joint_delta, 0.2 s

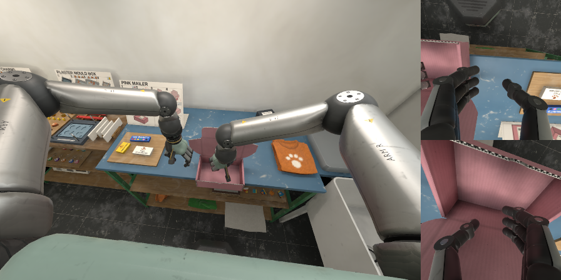R joints 93 11 -114 105 -67 -26 73, 515 -10 924, 38 1 -92, -33 94 -12, 42, tips 0 -30 145, 23 29 147, 0 29 147, -23 29 147. L joints 100 38 -112 110 -72 1 71, 484 189 970, 0 1 -100, 1 100 1, 42, tips 0 31 145, 23 -29 147, 0 -30 147, -23 -29 147. Torso joints 814. Base. Head 6 49. Camera 133 9 1538, 65 7 -76, 10 -99 0

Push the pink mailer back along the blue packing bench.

R468494480465533479469501t500500500i500500500m500500500r500500500 L509524479498513501407510t500507500i500493500m500494500r500494500 T502 E501500
